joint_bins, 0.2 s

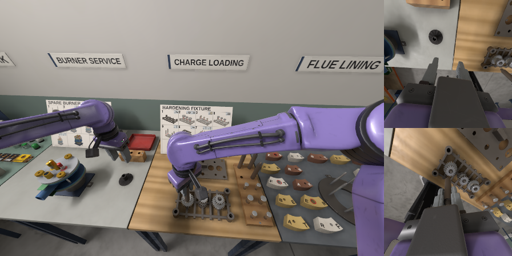R joints 133 9 67 110 -29 -79 60, 349 40 1034, 0 -1 -100, 71 -70 1, 19. L joints 159 57 27 114 -32 -96 58, 441 310 1067, 0 0 -100, -12 -99 0, 47. Torso joints 756. Base. Camera 136 6 1483, 77 5 -63, 7 -100 0

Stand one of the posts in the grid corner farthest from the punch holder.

127 110 132 121 128 134 136 0 128 128 128 128 128 128 128 127 128 128 128 128
